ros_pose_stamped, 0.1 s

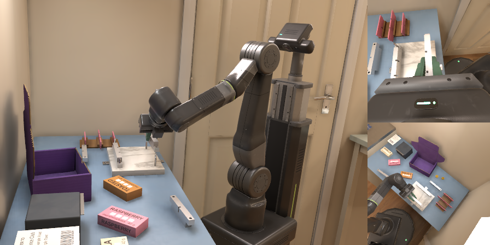R 326 -241 94, -34 -62 -71, -88 48 0, 16. Base. Camera 1125 685 487, -69 -67 -26, -71 70 7
pose: {position: {x: 0.3263, y: -0.2415, z: 0.0943}, orientation: {x: 0.473, y: -0.794, z: 0.195, w: 0.328}}
gripper: {position: 0.0157}
base: {forward: 0.0000, left: 0.0000, turn_left: 0.000}

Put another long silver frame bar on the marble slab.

pose: {position: {x: 0.3266, y: -0.2417, z: 0.0890}, orientation: {x: 0.473, y: -0.794, z: 0.195, w: 0.328}}
gripper: {position: 0.0000}
base: {forward: 0.0000, left: -0.0002, turn_left: 0.000}
